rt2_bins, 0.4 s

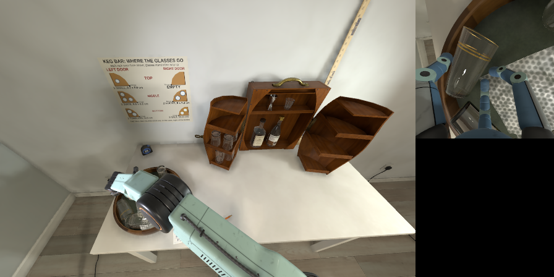R 455 587 33, 36 14 -92, -53 -78 -32, 54, tips 0 -71 147, 15 9 147, -15 9 147. Base. Head -3 43. Camera 52 205 784, 73 -4 -68, -5 -100 0

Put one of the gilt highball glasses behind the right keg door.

0 128 128 128 128 128 128 193 128 142 129 123 124 128 133 124 128 128 128 128 128 128
